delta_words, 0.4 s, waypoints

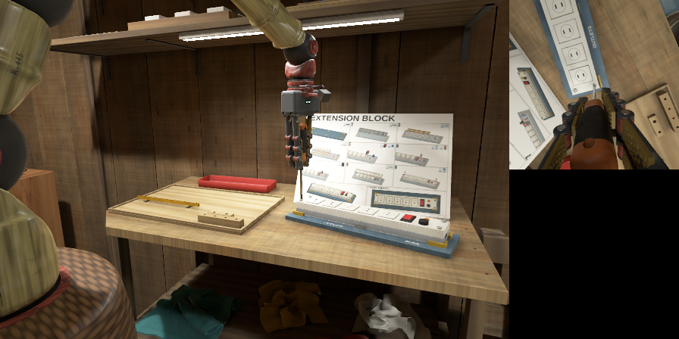R 116 170 882, 1 100 1, -79 1 -62, 27. Base. Camera 1130, 0 21 98, 100 2 0

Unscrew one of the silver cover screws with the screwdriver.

R left 2 down 3 near 2 ccw 54 close 27 B500500500
